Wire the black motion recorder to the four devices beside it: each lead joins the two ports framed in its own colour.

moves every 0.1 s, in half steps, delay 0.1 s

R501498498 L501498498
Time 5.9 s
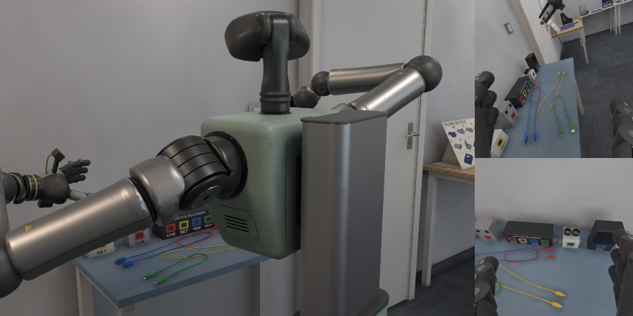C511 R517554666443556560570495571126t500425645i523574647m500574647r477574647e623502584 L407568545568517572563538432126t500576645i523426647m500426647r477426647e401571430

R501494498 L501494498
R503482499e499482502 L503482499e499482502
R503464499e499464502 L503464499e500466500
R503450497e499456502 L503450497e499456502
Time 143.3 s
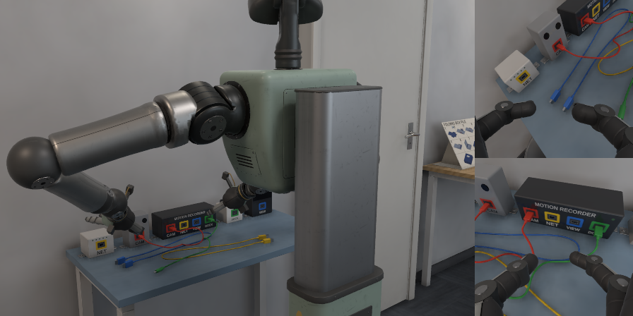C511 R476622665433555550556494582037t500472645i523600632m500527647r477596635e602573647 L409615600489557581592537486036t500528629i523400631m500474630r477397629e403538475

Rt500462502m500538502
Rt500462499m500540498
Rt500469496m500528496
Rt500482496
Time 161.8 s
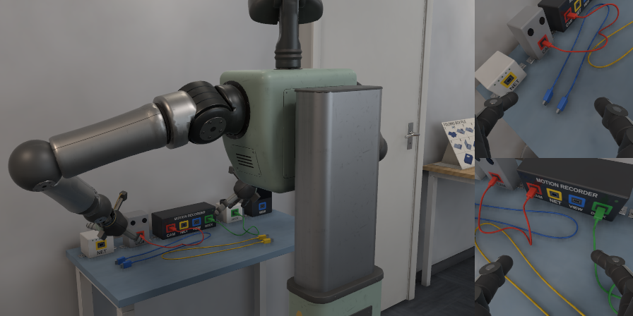C511 R482621665432571520538510592085t500444645i523602629m500547646r477603629e608566650 L407622603508560579589531468084t500555645i523400632m500454647r477397629e401541479

R457496457481480511500t500508500m500488500 L496514504496514498500t500492500m500512500
R455496455481480511500t500509500m500488500 L496514506498514498500t500491500m500512500
R457496457481482509500t500509500m500495500 L496516506498514496500t500491500m500512500
R457496457481482509500t500509500m500495500 L496516504496514496500t500491500m500505500
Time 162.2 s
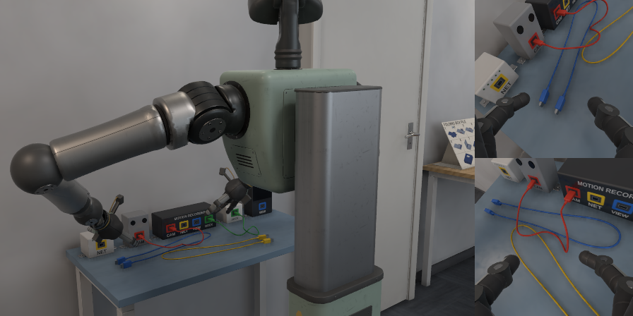C511 R472620656426567500523526594064t500453645i523602629m500535647r477603629e601569650 L406626604518561577586528458061t500547645i523400632m500468647r477397629e400543483

R455496457481480511500t500509500m500496500 L496514506496514496500t500491500m500505500
R455496457481480511500t500509500 L496514506496514496500t500491500m500503500
R455496457481480511500t500510500m500498500 L496516506496514498500t500489500m500503500
R457496457481480511500t500509499i500498502m500484497r500498501 L496516504496514498500t500489500
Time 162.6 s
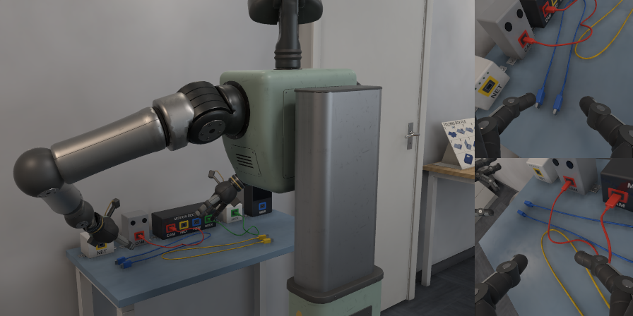C511 R462620646423560480507540591051t500463645i523602629m500531647r477603629e592573650 L404629605528563573582524448046t500537645i523400632m500472647r477397629e399546488

R457496457481480511500t500501500i500501500m500499500r500500499e450512502 L498516504496514496500t500496499i500498498m500508498r500501501
R459496459483482509500t500501500r500501499e450510502 L496514506496514496500t500499500i500497497m500501500r500501500
R468498468487486507500t500501500e458508501 L496514506496514496500t500498500
R480498478490490505500 L496514506498514498500t500496499i500497497m500502499
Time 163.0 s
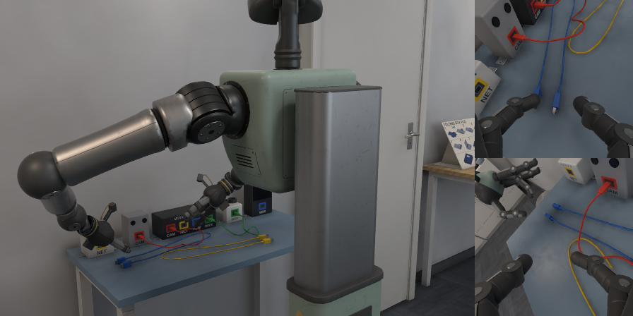C511 R453619637423551463492551586045t500466645i523602630m500529646r477603629e582576651 L403633606537563568577520439038t500532645i523401632m500475646r477400632e399549494

R491498489m500502500 L498514506498514498500t500491498i500499499m500511497r500501500
R500498496 L498514506496514496500t500498500i500496496m500498500r500496496
L498516506496512496500i500496496r500493494
L498516506496512498500i500496496
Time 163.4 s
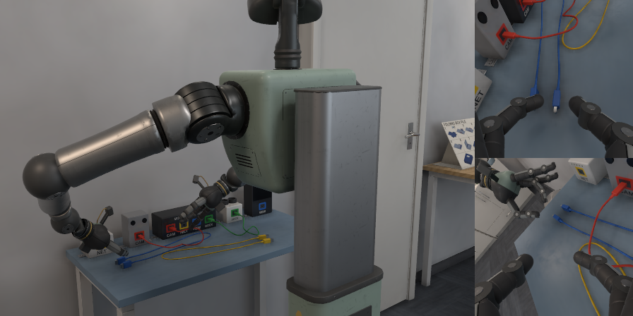C511 R451619636423550460490553584046t500467645i523601630m500531646r477603629e580576650 L402637607546563562571516431032t500527644i523401633m500477646r477402633e398551502

L498524504498510498500r500496496
L500530502r500499499
L502530500500502500500
R502498498 L502522500i500496496
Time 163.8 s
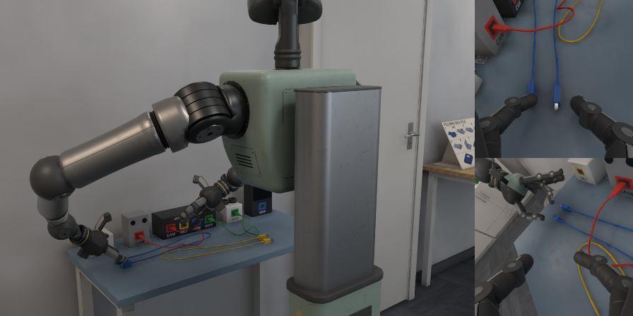C511 R451619636423550460490553584046t500467645i523601630m500531646r477603629e581576650 L402643608550563560568515428037t500528645i523402633m500474646r477398629e398554508

L502510500
L502502498
Li500493494
hold
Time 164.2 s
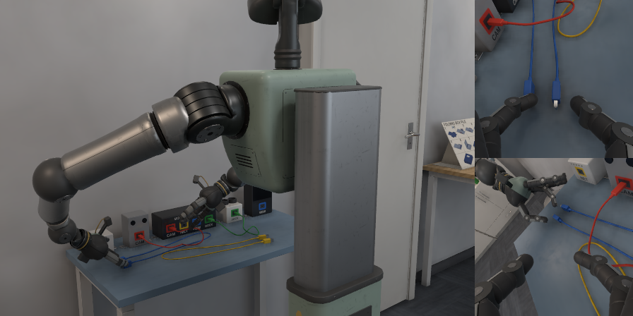C511 R451619636423550460490553584046t500467645i523601630m500531646r477603629e581576650 L402645608550563560568515428037t500528645i523401633m500474646r477398629e399555509

L504498500t500499500i500496496m500501500
L508506503498500500500t500495500m500504500
L512514507
L511518509t500495500m500504500
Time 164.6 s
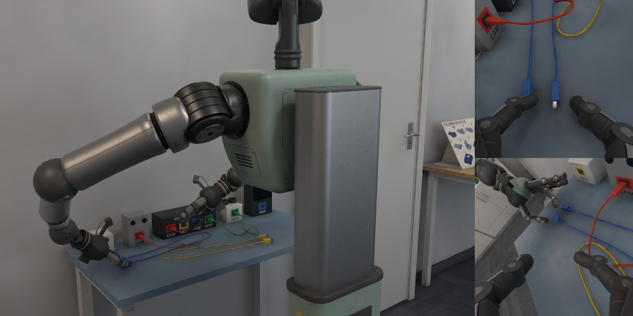C511 R451619636423550460490553584046t500467645i523601630m500531646r477603629e581576650 L403646609550564559568514428031t500525645i523401632m500476646r477398629e399556510

L511518509t500495500m500504500
L510514507500498500500t500495500m500504500
L506508504t500495500m500504500
L504504500t500496500m500504500
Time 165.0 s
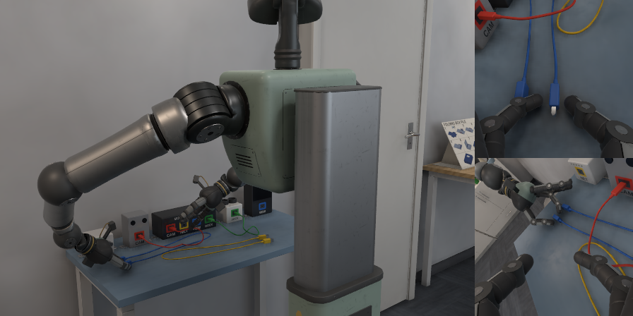C511 R451619636423550460490553584046t500467645i523601630m500531646r477603629e580576650 L404649610550563559568514428021t500520645i523402633m500481646r477398629e400558512

L502504500500500502500t500496500m500504500
Lt500496500m500504500
Lm500504500
Lt500496500m500504500
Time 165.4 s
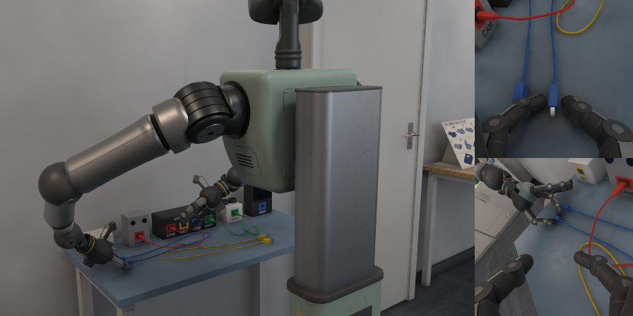C511 R451619636423550460490553584046t500467645i523601630m500531646r477603629e580576650 L405649610550564559568514428013t500516644i523402633m500485646r477398629e400558512

Lm500504500
Lt500496500m500504500
L500500500t500499500m500502500
L500492500t500496499i500497497m500508497r500501501
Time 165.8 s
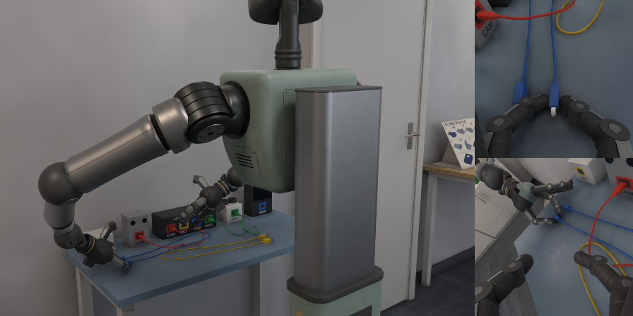C511 R451619636423550460490553584046t500467645i523601630m500531646r477603629e580576650 L405649610550564559568514428009t500514645i523402633m500488647r477398629e400558512

L502482500t500490496i500499500m500517492r500505504
L504462500t500488494i500503502m500519490r500506505e491478489
L506448500504502502500t500493497i500506504m500511495r500506505
L514448503514510507500t500495498i500506505m500508497r500506505
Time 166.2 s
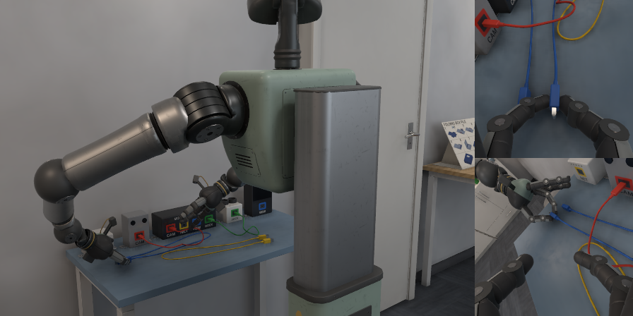C511 R451619636423550460490553584046t500467645i523601630m500531646r477603629e580576650 L405643611549564560568515428006t500513644i523405635m500490646r477403634e398554509

L526460506521518510500i500507504r500506505
R498500496 L535472511529522512500i500507504r500507505
R494502494 L539482513533524515500i500507504
R489504489 L541486513535526515500i500507504
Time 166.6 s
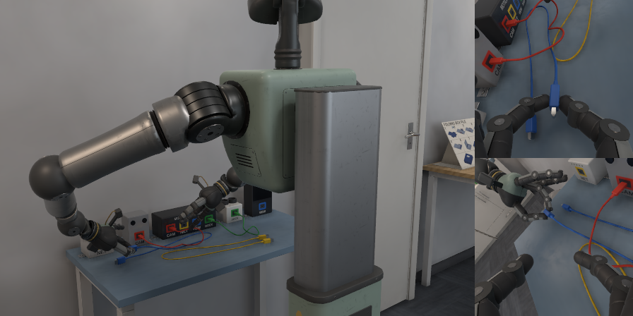C511 R450619635423550460490553584046t500467645i523601630m500531646r477603629e580577650 L412636614554555564551539423006t500514644i523414641m500489646r477411640e398553506

R485504487 L541488513535526517500i500507504r500503502
R483504485 L541488511535526517500t500493497i500506503m500511495r500503502
R483504483 L541488513535526515500t500492497i500505502m500513494
R483506483 L541486513535526515500t500493497m500511495
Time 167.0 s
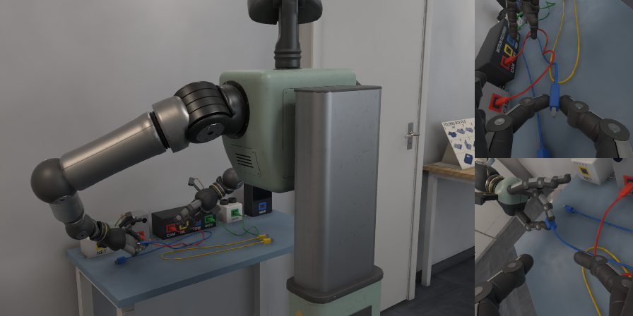C511 R447620632423550460490553584046t500467645i523601630m500531646r477603629e576578649 L420634616560546566533561428006t500513644i523420644m500490646r477413641e399555507

R483506485 L539486513535524515500t500492496m500513494
R483508485 L539488513533524515500t500493497m500510495
R485512487 L537488513531524514500t500495498i500501501m500508497
R489512489 L529488512525518512500t500493498m500510496
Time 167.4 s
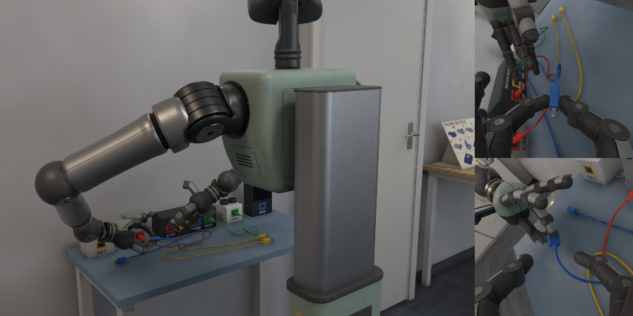C511 R442623629423550460490553584046t500467645i523601630m500531646r477603629e572580647 L428631619568537564513580441006t500513644i523422645m500489646r477414642e400557511

R495508492 L522492506517512507500t500495498m500508497
L512496501508506505500
hold
Li500500499r500499499
